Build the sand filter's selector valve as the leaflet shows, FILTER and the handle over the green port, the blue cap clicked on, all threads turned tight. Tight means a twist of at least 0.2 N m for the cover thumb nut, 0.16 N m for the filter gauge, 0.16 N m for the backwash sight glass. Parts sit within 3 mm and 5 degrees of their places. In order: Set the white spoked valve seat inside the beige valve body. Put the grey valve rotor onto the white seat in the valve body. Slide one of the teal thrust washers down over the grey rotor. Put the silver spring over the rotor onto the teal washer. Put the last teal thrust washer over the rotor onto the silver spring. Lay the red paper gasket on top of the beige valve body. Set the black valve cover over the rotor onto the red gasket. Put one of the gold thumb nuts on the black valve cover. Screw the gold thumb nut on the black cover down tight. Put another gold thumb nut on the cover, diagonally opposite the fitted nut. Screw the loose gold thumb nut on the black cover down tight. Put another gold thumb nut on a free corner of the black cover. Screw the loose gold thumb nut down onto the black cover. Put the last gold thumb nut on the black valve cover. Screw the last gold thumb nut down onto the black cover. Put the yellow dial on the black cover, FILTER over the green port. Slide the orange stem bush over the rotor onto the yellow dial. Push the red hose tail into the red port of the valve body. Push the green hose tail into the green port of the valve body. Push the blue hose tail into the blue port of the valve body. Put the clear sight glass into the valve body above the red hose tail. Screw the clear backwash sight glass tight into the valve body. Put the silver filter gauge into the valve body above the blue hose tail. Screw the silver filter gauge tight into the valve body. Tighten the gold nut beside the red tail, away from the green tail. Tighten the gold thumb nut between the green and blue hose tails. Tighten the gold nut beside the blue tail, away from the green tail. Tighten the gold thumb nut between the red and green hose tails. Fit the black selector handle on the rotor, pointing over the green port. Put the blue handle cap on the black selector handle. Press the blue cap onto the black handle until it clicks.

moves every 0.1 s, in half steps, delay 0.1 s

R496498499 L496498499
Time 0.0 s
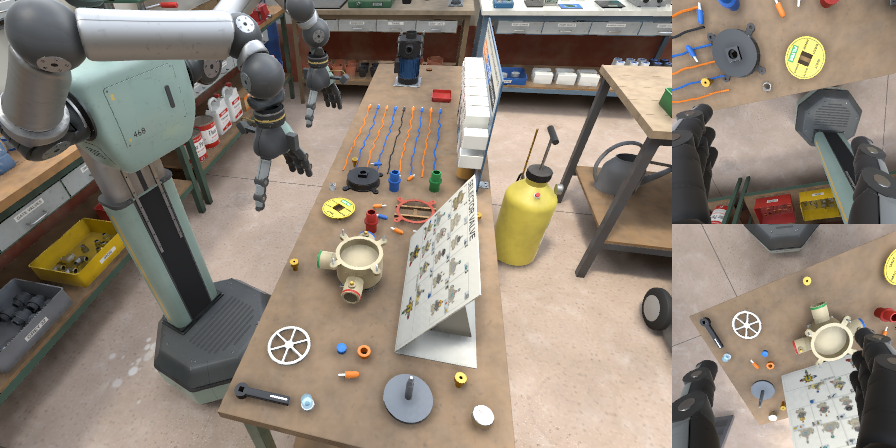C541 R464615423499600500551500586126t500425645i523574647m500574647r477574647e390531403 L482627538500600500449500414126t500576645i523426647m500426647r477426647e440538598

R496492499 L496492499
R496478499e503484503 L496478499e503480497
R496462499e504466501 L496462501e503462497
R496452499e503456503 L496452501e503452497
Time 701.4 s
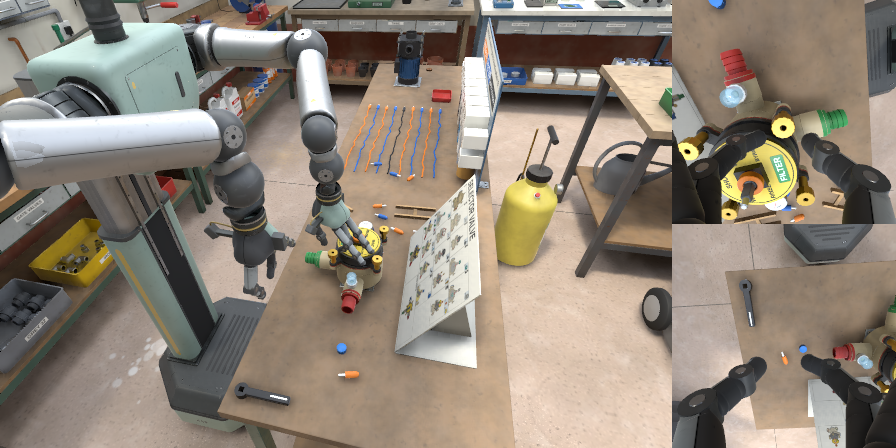C541 R458638374500600500523500597032t500474645i523602629m500524646r477602629e400542334 L488667428499600499417499556033t500526645i523397629m500475646r477400631e477568497

L499498504
hold
hold
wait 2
L499498502
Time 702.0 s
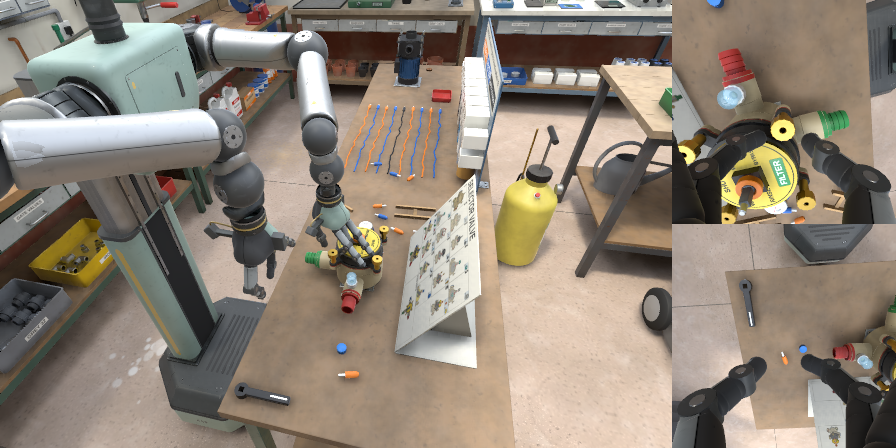C541 R458638373500600500523500597032t500474645i523602629m500524646r477602629e400542334 L488668428498600499417499556033t500526645i523397629m500475646r477400631e477569497

hold
hold
L498514499t500499500m500501500r500498498
L497528497t500497499m500504499
L496522499t500488497i500502502m500519494r500500499
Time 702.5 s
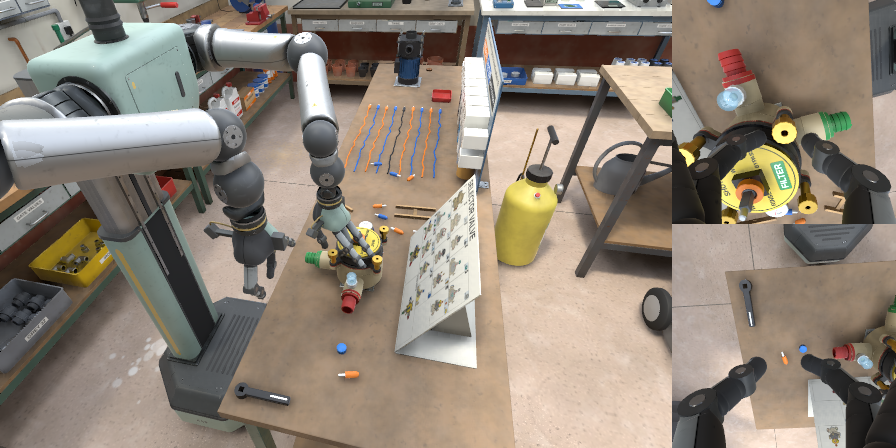C541 R458638374500600500523500597032t500474645i523602629m500524646r477602629e400542334 L488670428498600499417499556033t500526645i523397629m500475646r477400632e477570496

Lt500498500i500500499m500502500r500497497
Lt500497501
Lt500494499i500500499m500510498r500496497
Lt500482493i500501501m500528488r500499500
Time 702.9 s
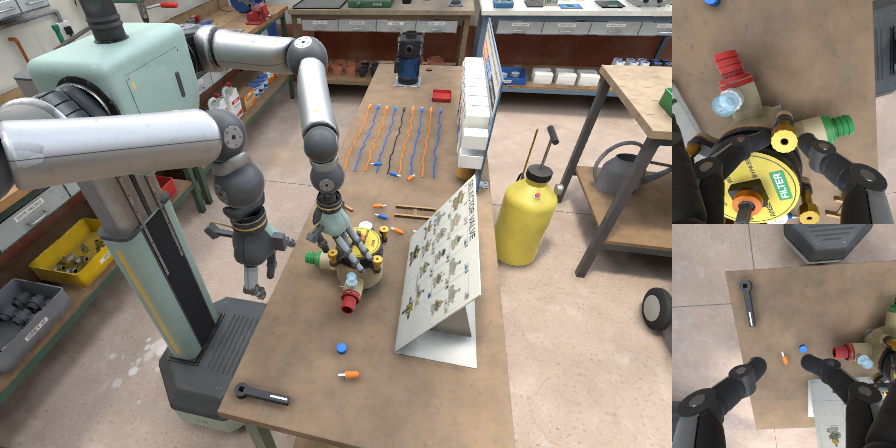C541 R458638374500600500523500597032t500474645i523602629m500524646r477602629e400542334 L488672427498600499417499556025t500522644i523400632m500479646r477401633e477572496

Lt500472486i500503503m500541475r500503503
Li500505504m500539476r500507506
L497498503501504498500t500471486i500506505m500540476r500508506
L497498503501522498500i500506504r500507505
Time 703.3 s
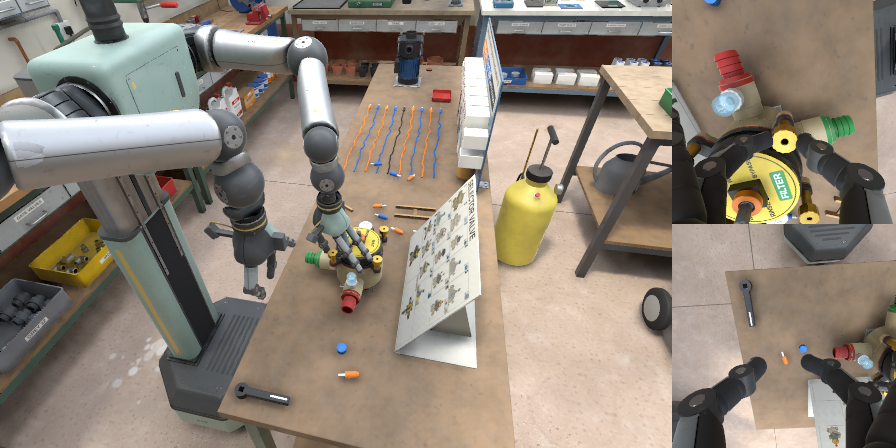C541 R458638373500600500523500597032t500474645i523602629m500524646r477602629e400542334 L488672427499600499417499556019t500520644i523405635m500483645r477404635e477572496

L498498501500540500500t500472486i500505503
L499498502498548499500i500503502r500501501e500480494
L499498502498546499500
L499498502500530500500
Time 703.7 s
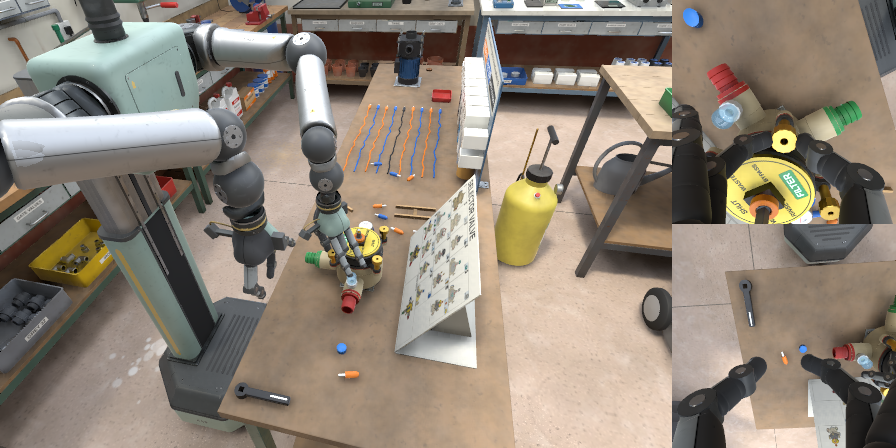C541 R458638374500600500523500597032t500474645i523602629m500524646r477602629e400542334 L488672428499600498436501577019t500520644i523414642m500482645r477412641e477569495

hold
L498498501500504500500
hold
L498498501500504500500
